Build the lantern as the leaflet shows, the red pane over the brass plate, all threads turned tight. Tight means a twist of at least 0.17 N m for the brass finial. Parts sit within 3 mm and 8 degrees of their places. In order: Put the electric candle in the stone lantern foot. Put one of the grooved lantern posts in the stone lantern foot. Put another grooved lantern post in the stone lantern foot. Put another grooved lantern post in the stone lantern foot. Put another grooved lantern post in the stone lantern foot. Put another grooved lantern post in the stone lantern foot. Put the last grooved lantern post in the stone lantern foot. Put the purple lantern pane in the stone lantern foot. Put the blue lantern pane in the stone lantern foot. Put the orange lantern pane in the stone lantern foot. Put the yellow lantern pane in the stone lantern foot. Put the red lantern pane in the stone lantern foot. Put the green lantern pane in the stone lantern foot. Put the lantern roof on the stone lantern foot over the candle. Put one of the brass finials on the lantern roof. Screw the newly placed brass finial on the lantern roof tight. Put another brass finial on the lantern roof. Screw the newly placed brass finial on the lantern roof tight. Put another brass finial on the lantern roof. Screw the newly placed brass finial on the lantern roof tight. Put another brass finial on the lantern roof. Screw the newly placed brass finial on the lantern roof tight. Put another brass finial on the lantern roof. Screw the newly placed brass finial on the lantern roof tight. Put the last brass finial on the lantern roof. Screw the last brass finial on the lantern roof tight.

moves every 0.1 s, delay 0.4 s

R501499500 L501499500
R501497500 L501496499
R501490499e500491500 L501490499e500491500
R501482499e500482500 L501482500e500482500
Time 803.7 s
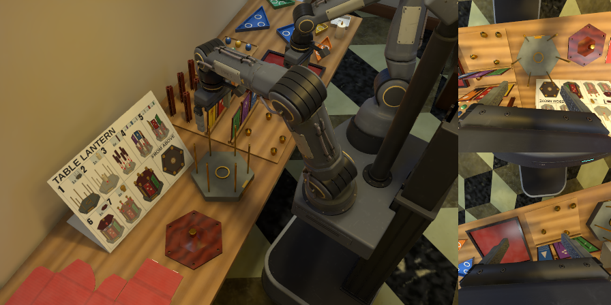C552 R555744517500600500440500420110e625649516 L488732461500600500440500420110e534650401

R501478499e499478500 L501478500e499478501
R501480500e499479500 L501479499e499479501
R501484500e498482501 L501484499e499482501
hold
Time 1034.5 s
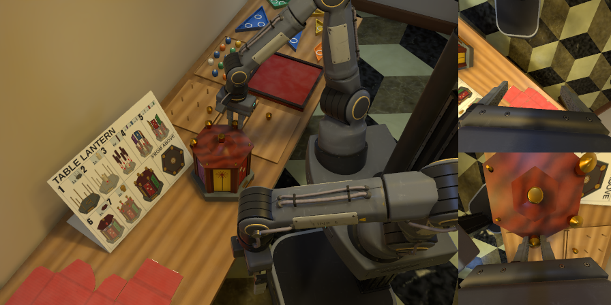C552 R504752470500600500409500542023e560638479 L512721342500600500520500402110e587640337

R501499500500444500500
R501500500500444500500
R501500500500444500500
R502500500500444500500
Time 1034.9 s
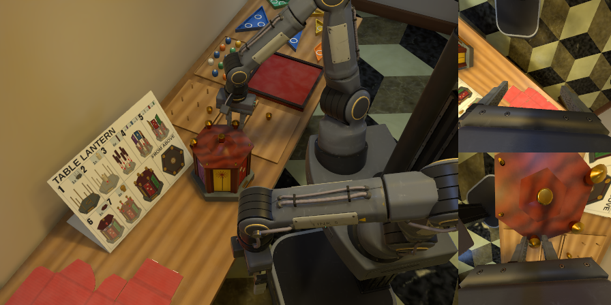C552 R504751470500600500402500519030e560638480 L512721342500600500520500402110e587640337

R502499500500443500500
R501499500500443500500
R501499501500443500500
R501499501500443500500
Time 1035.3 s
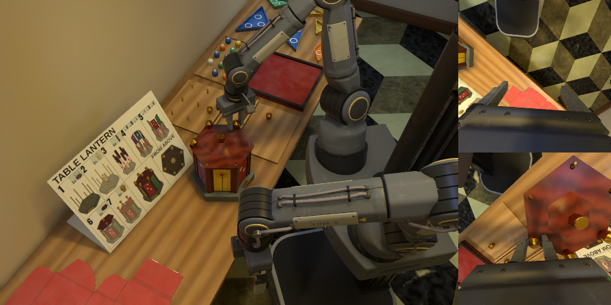C552 R504752470500600500420500440030e560639483 L512721342500600500520500402110e587640337

R501499500500444500500
R501500500500443500500
R501500500500443500500
R501499500500443500500
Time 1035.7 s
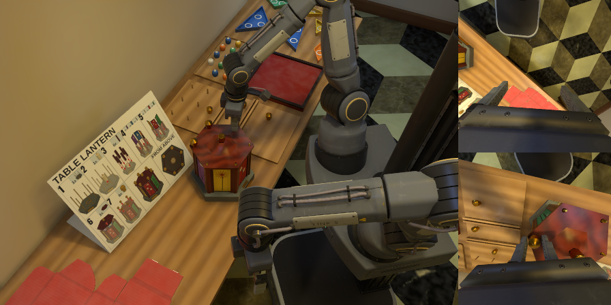C552 R505751470500600500492500400030e560639486 L512721342500600500520500402110e587640337

R501499500500442501500
R501499500500443501500
R501500500500443500500
R500500500500443500500
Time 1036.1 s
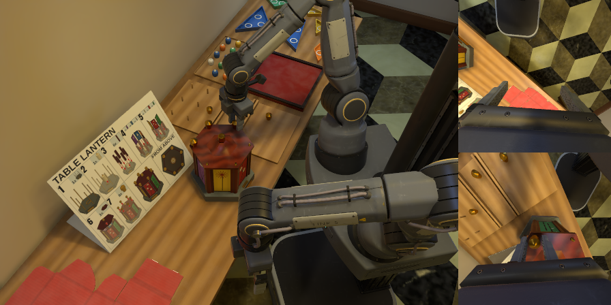C552 R505752470500600500568500427030e560640488 L512721342500600500520500402110e587640337

R501500500500443500500
R501499501500444500500
R501499500500443500500
R501499500500445501500
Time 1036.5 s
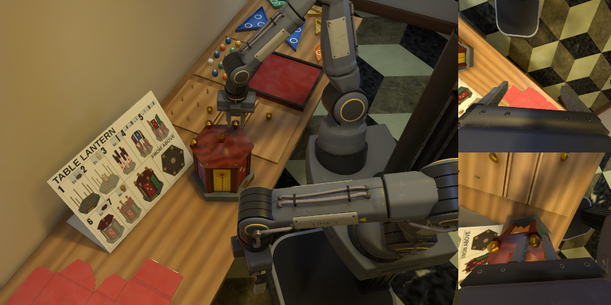C552 R504751470500600500600500503030e560641489 L512721342500600500520500402110e587640337

R501499500500449501500
R501499500500456500470
R501500500500468500500
R501500500500484500500
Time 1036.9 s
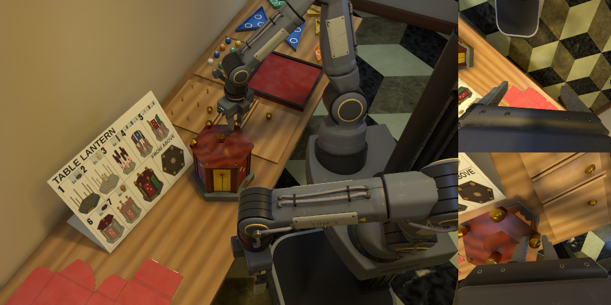C552 R504751470501600500565500576030e560641491 L512721342500600500520500402110e587640337

R501499500500515500500
R501499500500543500500
R501499500500556500500
R501499500500557500500
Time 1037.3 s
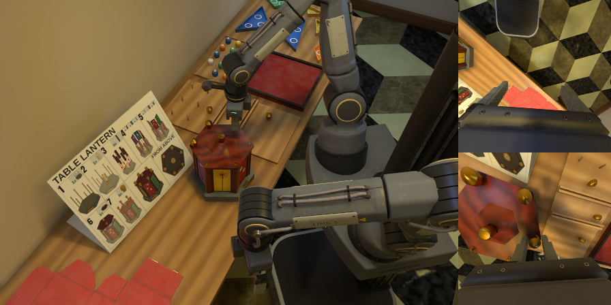C552 R504751470500600500506500600030e560642492 L512721342500600500520500402110e587640337

R501499500500559500500
R501499500500558500500
R501499500500559500500
R501499500500559500500
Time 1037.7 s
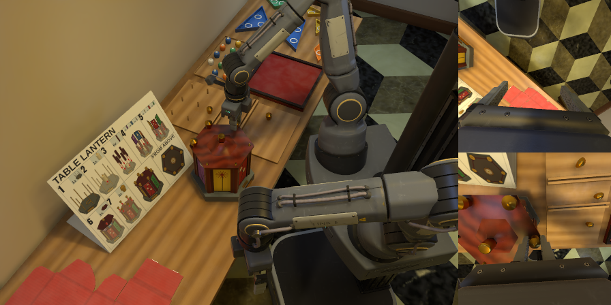C552 R504752470500600500541500591023e560641491 L512721342500600500520500402110e587640337

R501499500500559500500
R501499500500558500500
R501499500500557500500
R501499500500559500500
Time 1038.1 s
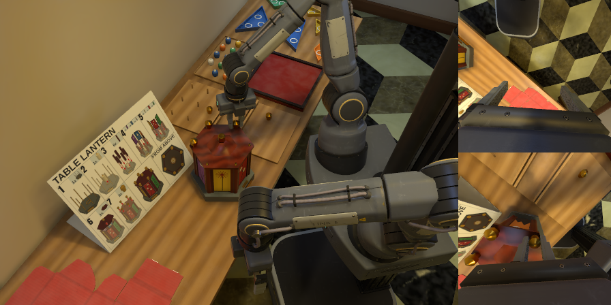C552 R504752470500600500598500518023e560641490 L512721342500600500520500402110e587640337

R501499500500558500500
R501499500500558500500
R501499500500559500500
R501499500500557500500
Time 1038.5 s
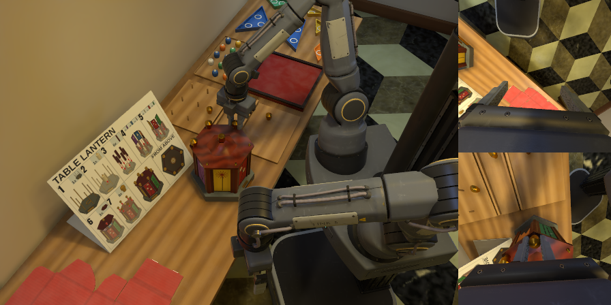C552 R504752470500600500577500436023e560640488 L512721342500600500520500402110e587640337

R501499500500558500500
R501499500500559500500e500498491
R501499500500558500500
R501499500500558500500
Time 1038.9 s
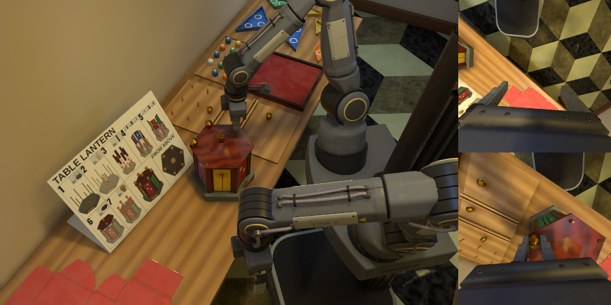C552 R504752470500600500502500400023e560640486 L512721342500600500520500402110e587640337

R501499500500558500500
R501499500500559500500
R501499500500558500500
R501499500500558500500
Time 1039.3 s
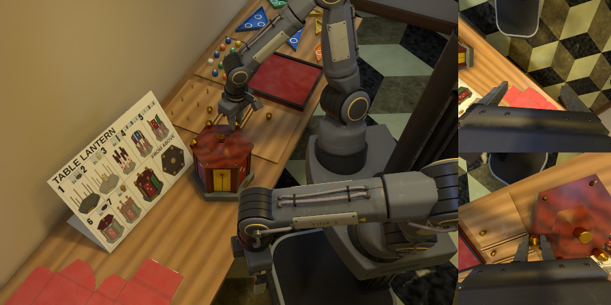C552 R504752470500600500426500433023e560639483 L512722342500600500520500402110e587640337

R501499500500558500500
R501499500500555500500
R501499500500541500500
R501499500500526500500
